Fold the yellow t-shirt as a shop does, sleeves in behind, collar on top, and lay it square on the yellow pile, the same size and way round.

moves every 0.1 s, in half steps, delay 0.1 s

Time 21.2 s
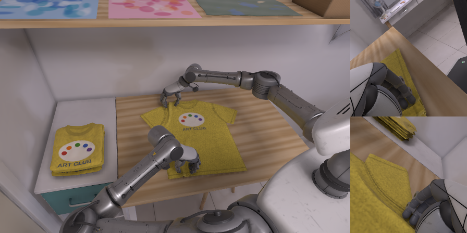C544 R506690469498600503402498482036t514521634i525575635m506572635r489572631e607624435 L526690366501600501402501481034t514478635i524429636m506429636r489429631e451660295

Rt501505500i500496500m500495500r500495500 Lt501492500i500506500m500506500r500505500
Rt501505500i500496500m500495500r500495500 Lt502491499i500506499m500506499r500505500
Rt501505500i500495500m500495500r500495500 Lt502491499i500506499m500506499r500505500
Rt501506500i500495500m500495500r500495500 Lt501492500i500506500m500506500r500505500
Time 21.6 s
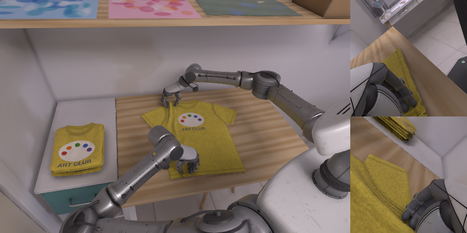C544 R506690469498600503402498482029t514523634i525571635m506567635r489566631e607624435 L526690366501600501402501481022t515473635i525436636m506435636r489434631e451660295

Rt501506500i500495500m500495500r500495500 Lt501493500m500505500r500505500
Rt501506500i500495500m500494500r500495500 Lt500498500i500505500m500505500r500505500
Rt501506500i500495500m500494500r500494500 Lt500499499i500506500m500506500r500505500
Rt501507500i500495500m500494500r500494500 Li500506500m500506500r500505500
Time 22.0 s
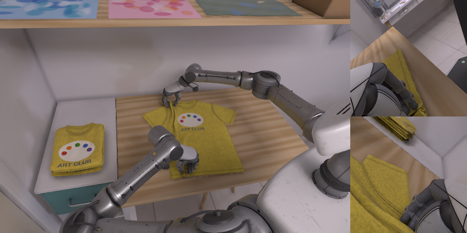C544 R506690469498600503402498482020t515527634i525565635m506561636r489560632e607624435 L526690366501600501402501481012t515469635i525441636m506441636r489441632e451660295

Rt501507500i500495500m500494499r500494500 Li500506498m500506499r500506500
Rt501507500i500495500m500494499r500495500 Lt501490498i499504498m500502498r500505500
Rt501508500i500495500 Lt502478494i498508496m500504497
Rt501508500i500494500 Lt504467489i497512495m499506496
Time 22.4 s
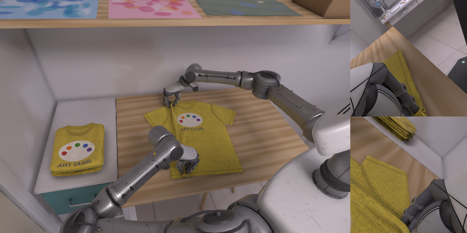C544 R506690469498600503402498482008t515532635i525559636m506554635r489553632e607624435 L526690366502600501402502481006t515470634i525449634m506447635r489447632e451660295

Rt501503499i500494499 Lt503469487i496514493m499507496
Rt501510497i499496498m500498499 Lt503471488i495515493m499508496
Rt503522493i498491496m499494497 Lt503472488
Rt504533487i496486493m499491495 Lt503473488m500508496
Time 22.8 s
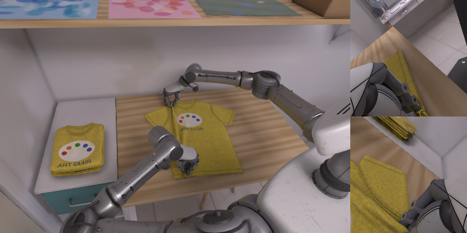C544 R506690469498600503402498482003t516534635i525554635m507552636r489551632e607624435 L526690366502600501402502481000t517460633i528449635m506447634r489448632e451661295

Rt504536485i496483492m499489494 Lt503473488i492515493m500509496
Rt504535485 Lt503473488
Rt504534485 Lt503472488i492516493m500510496
Rt504534485m498489494 Lt503472488i493517492
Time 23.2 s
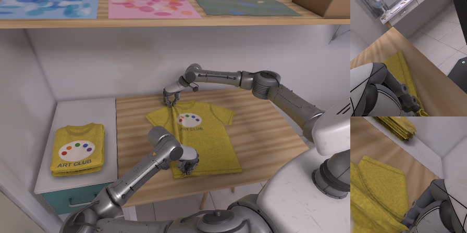C544 R506690469498600503402498482000t516537635i523554635m507553636r489551632e607624435 L526690366502600501402502481000t517460633i527448635m506447635r489448632e451661295

Rt504534485 Lt503471488
Rt504534485 Lt503470487m498510495
Rt504534485 Lt503470487
Rt504534485 Lt503470487
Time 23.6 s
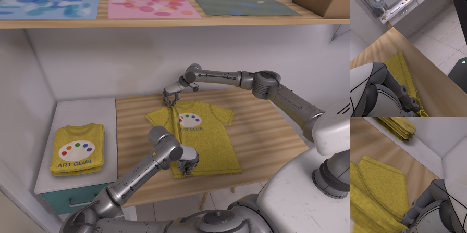C544 R506690469498600503402498482000t516537635i523555635m505553636r489551632e607624435 L526690366502600501402502481000t517461633i527449635m509448635r489449632e451660295

Rt504534485 Lt503470487
Rt504534485 Lt503470487
Rt504534485 Lt503470487
Rt504534485 Lt503470487
Rt504534485 Lt503470487
Rt504534485 Lt503470487
Rt504534485 Lt503470487
Rt504534485 L500502500t503470487
Rt504534485 Lt503470487
Rt504534485 Lt503470487
Rt504534485 Lt503470487
Rt504534485 Lt503470487
Rt504534485 Lt503470487
Rt504534486 Lt503470487
Rt504534485 Lt503470487
Rt504534485 Lt503470487
R501504498t504534485 L501502498t503470487
R501496498t504534485 L501494496t503470487
R503486500t504534485 L502484497t503470487
R507474500t504534485 L507474498t503470487
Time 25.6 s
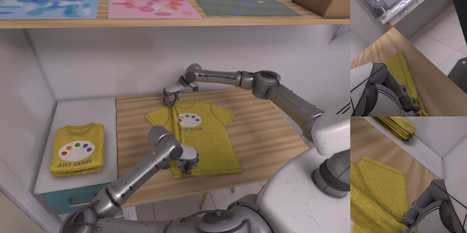C544 R506690469498600503402498481000t516538635i523555635m505553636r489551632e607624435 L526689366502600501402502481000t517460634i527448635m508448636r489449632e451660295

R512462501t504534485e510476503 L513464500t503470487
R520454500t504534485 L519458502t503470487
R528450503t504534485 L526452502t503470487
R534446505t504534485 L534448505t503470487
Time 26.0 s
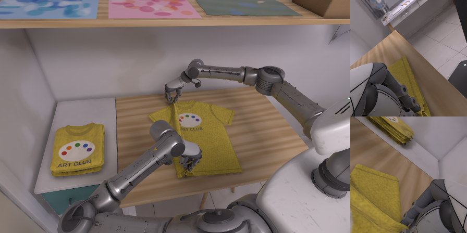C544 R508682470497600503402498482000t516538635i523555635m505553636r489551632e610619436 L528682366502600501402502481000t517460634i527448635m508448636r489449632e450657299

R536448505t504534485 L536448505t503470487
R526464502t504534485 L526466502t503470487
Rt504533485 L513486500t504470487
R501496498t504533485 Lt504470487
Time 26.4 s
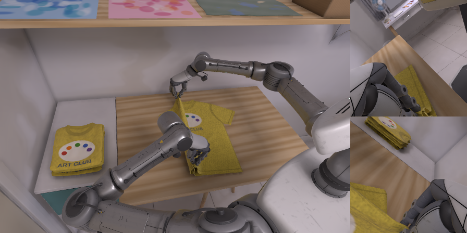C544 R514674471497600503402498482000t516538635i523555636m505553636r489551632e618614438 L534674367502600501402502481000t517460634i527448635m509448636r489449632e451653307

Rt504534485 Lt504470487
R501498498t504534485 Lt504470487
Rt504534485 L501498498t504470487
Rt504533485 Lt504470487
Rt504533485 Lt504470486
Rt504534485 Lt504470486
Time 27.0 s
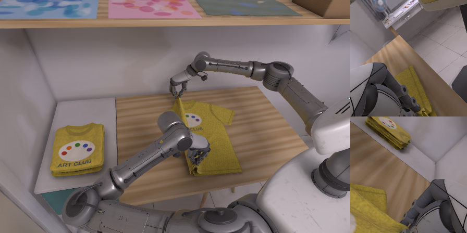C544 R514674471497600503402498482000t516538635i523555635m505553636r489551632e618614438 L534674368502600501402502481000t517460634i527448635m509448636r489449632e451653307

Rt504534485 Lt504470486
R507492500t504534485 L506492499498500499500t504470486
R524472505t504533485 L523474503491500498500t504470486
R541452509t504533485 L542454507487500498500t504470486
R553442510t504534485e539464505 L554444508t504470487
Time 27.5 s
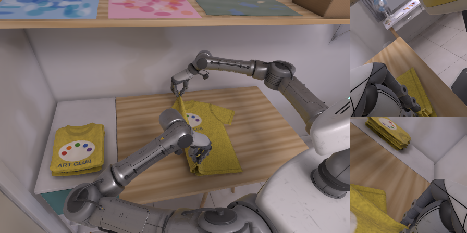C544 R517671472497600503402498481000t516538635i523555635m505553636r489551632e619613438 L537671368503600497402502481000t517460634i527448635m509448636r489449632e451652310

R556440510t504534485e540466503 L557440508496500499500t504470487
R556438510t504534485e543468500 L555440507t504470486
R554438508t504533485 L552440507t504470486
R554442508t504533485 L552442507t504470486
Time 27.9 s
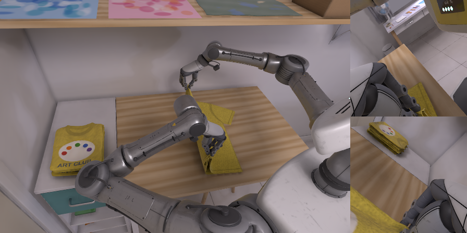C544 R527659474497600503402498481000t516538635i523555636m505553636r489551632e629606439 L548659370503600494402502481000t517460634i527448635m509448636r489449632e455645324

R554446508t504534485 L551446509t504470486
R550450508t504534485 L548452506t504470486
R539460505t504534485 L539464505t504470486
R522474501t504533485 L522480501t504470486e516496522
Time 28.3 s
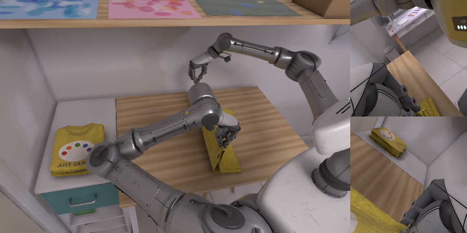C544 R538649476497600503402498482000t516538635i523555636m505553636r489551632e638601438 L558648372503600494402502481000t517460634i527448635m509448636r489449632e460638337

Rt504533485 L507492498t504470486
Rt504533485 L498498496t504470486
Rt504534485 Lt504470486
Rt504534485 Lt504470486
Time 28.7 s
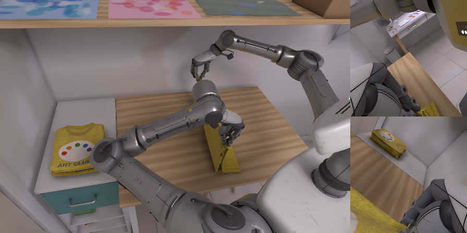C544 R539647476497600503402498481000t516538634i523555636m505553636r489551632e640600438 L559647372503600494402502481000t517460634i527448635m509448636r489449632e463637340

R502498497t504533485 Lt504470486
Rt504533485 Lt504470486
Rt504533485 L498498496t504470486
Rt504534485 Lt504470486
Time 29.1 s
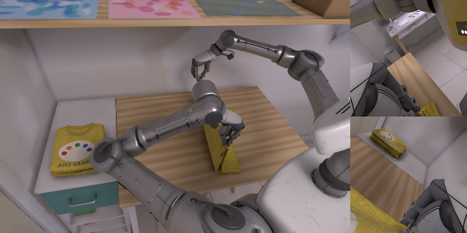C544 R539647476497600503402498482000t516538634i523555636m505553636r489551632e640600438 L560647372503600494402502481000t517460634i527448635m509448636r489449632e463637340

Rt504534485 Lt504470486
Rt504533485 Lt504470486
Rt504533485 Lt504470486
Rt504533485 Lt504470486
Rt504534485 Lt504470486
Rt504534485 Lt504470486
Rt504533485 Lt504470486
Rt504533485 Lt504470486
Rt504533485 Lt504470486
Rt504534485 Lt504470486
Rt504534485 Lt504470486
Rt504533485 Lt504470486
Rt504533485 Lt504470486
Rt504533485 Lt504470486
Rt504534485 Lt504470486
R498498496t504534485 L500500497t504470486
R486508495t504533485 L489508494t504470486
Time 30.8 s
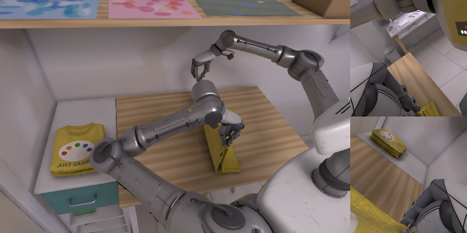C544 R539647476497600503402498481000t516538635i523555636m505553636r489551632e640600438 L559647372503600494402502481000t517460634i527448635m509448636r489449632e462637340

R473518492t504533485 L478518493t504470486
R466526492t504533485 L469526491t504470486
R463526492t504534485 L469530491t504470486
R464528491t504534485 L470530490t504470486
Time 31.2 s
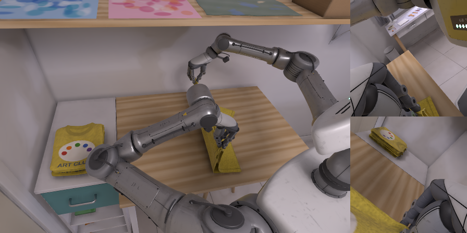C544 R534652475498600503402498481000t516538634i523555636m505553636r489551632e637602438 L555651371504600494402502481000t517460634i527448635m509448636r489449632e460639336

R466530489t504533485e460512503 L472530491t504470486
R467530490t504533485 L472530491t504470486
R466528492t504533485 L472530491t504470486
R464528491t504534485 L470530493t504470486
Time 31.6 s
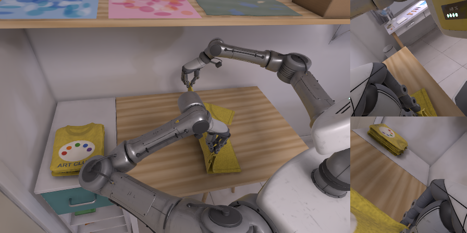C544 R527658474498600503402498481000t516538634i523555636m505553636r489551632e631604439 L549658370504600494402502481000t517460634i527448635m509448636r489449632e457644328

R464530491t504534485 L470532493t504470486
R466530492t504533485 L470532493t504470486
R469530491t504533485 L469530491t504470486
R469530491502500501500t504533485 L469530491t504470486
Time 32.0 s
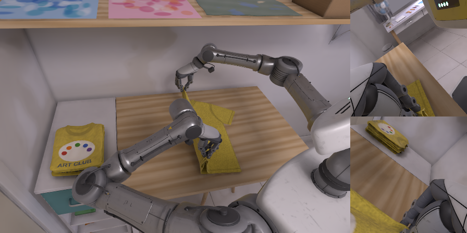C544 R520664473498600503402498481000t516538635i523555636m505553636r489551632e624608439 L543664369504600494402502481000t517460634i527448635m509448636r489449632e454648320

R469530491t504534485 L469530491t504470486
R470528493t504534485 L469528491t504470486
R469526491t504533485 L469526491t504470486
R469526491t504533485 L469526491t504470486
